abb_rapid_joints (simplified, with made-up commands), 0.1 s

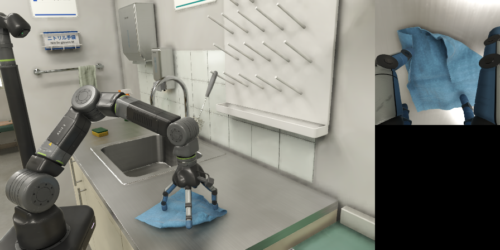R joints -53 45 -79 99 -133 -73 -28, 510 -26 16, 6 -1 -100, -99 14 -6, 143, tips 0 -70 147, 113 0 131, 0 89 140, -115 0 129. Camera 486 -838 518, 3 96 -28, 100 -5 -6
MoveAbsJ [-53.2,44.5,-79.3,99.4,-133.1,-72.9,-28.0], v10, fine, tool0;
g_MoveTo 142.7;
Set_thumb [0.0,-69.9,147.0];
Set_index [112.6,-0.1,131.0];
Set_middle [0.1,88.8,140.3];
Set_ring [-114.7,0.0,129.0];

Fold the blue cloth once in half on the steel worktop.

MoveAbsJ [-52.4,44.9,-78.7,98.4,-132.9,-73.3,-27.9], v40, fine, tool0;
g_MoveTo 150.1;
Set_thumb [0.0,-83.8,147.0];
Set_index [115.0,-0.1,128.6];
Set_middle [0.1,85.2,145.5];
Set_ring [-114.6,0.0,129.0];
